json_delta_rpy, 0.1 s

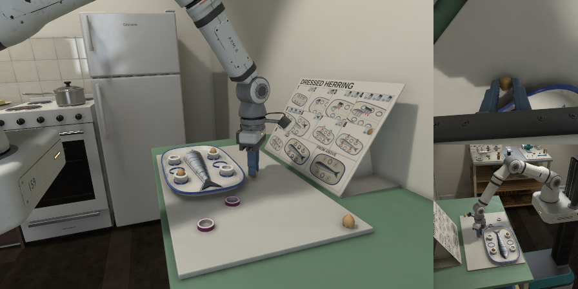R 646 137 35, 1 1 -100, -64 -77 -1, 21. Camera 350 -506 327, 27 92 -29, 95 -29 -4

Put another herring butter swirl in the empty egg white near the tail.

{"arm": {"position": {"x": 0.1, "y": 0.0, "z": 5.7}, "grip": 0.18}}
